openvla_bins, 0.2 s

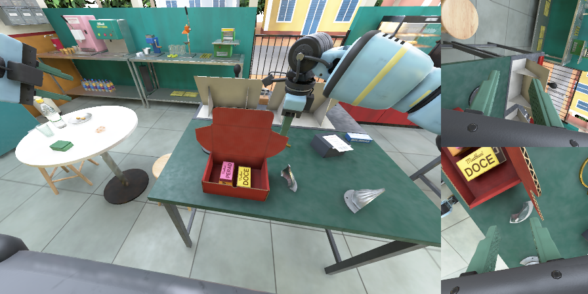R 209 -63 477, 4 71 70, 39 -65 65, 40. L -390 -149 366, 2 -10 100, 19 -98 -10, 40. Base. Head 8 42. Camera 1388, 0 -74 -67

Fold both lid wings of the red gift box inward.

130 126 132 126 123 122 93 127 141 147 151 139 129 92 128 128 128 128 128
